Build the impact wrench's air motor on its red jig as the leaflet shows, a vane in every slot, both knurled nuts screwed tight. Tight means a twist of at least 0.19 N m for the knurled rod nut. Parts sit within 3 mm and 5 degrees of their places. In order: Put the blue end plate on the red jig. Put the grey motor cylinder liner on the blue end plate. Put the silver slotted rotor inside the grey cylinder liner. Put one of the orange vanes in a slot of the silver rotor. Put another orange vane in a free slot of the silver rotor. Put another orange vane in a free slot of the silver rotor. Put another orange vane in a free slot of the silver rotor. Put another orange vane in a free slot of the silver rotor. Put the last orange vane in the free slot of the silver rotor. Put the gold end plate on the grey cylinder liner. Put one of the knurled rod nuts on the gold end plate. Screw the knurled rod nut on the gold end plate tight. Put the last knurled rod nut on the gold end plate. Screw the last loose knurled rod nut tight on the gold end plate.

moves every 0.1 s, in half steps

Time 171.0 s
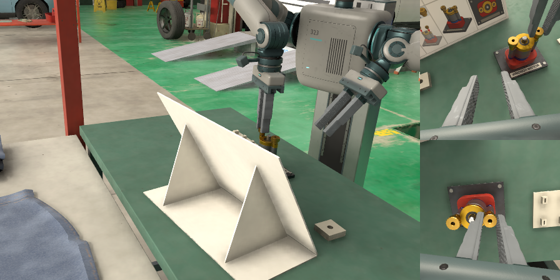C522 R543610541500600500486500599022e516509615 L578600518438577484476500597040e703552510

R501498504500632500500e547464489
R501498504500618502500
R501498504500596502500
R501498504500562502500
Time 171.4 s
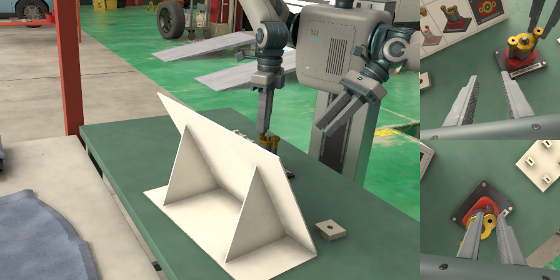C522 R543610541500600500555500584022e523502614 L579600518438577484476500597040e703552510

hold
R501498504500510500500
hold
hold
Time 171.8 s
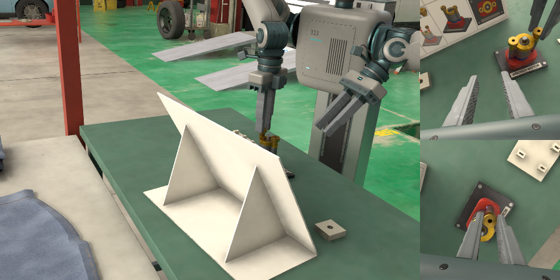C522 R543610541500600500565500576022e525501614 L578600518438577484476500597040e703552510

R501496504500472500515
R501496504500440500509
R500496502500404500500
R500498502500380500500
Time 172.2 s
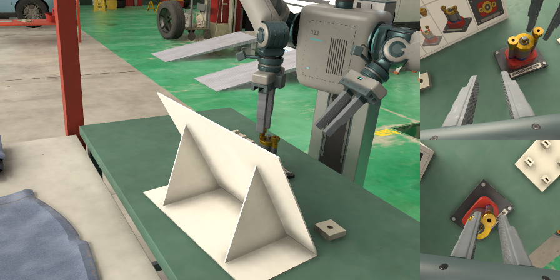C522 R543610541500600500542500591031e522503614 L579599518438577484476500597040e703552510

R498498502500366500500
R498498502500360500500
R501498504500360500500
R501498504500360500500
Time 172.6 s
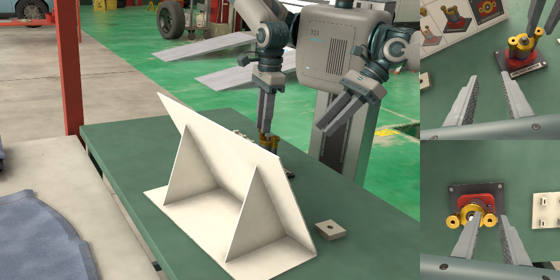C522 R543610541500600500464500593031e514511615 L578600518438577484476500597040e703552510

R500498502500360500500
R498498502500360500500e475542497
R500498502500360500500
R500498502500360500500
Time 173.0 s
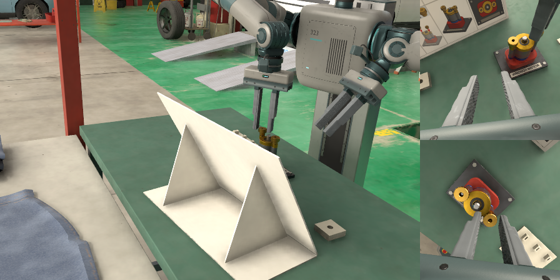C522 R543610541500600500407500537031e509517616 L578600518438577484476500597040e703552510

R501500504500358500500
R501500504500358500500
R501498504500358500500e486534498
R500498502500360500500
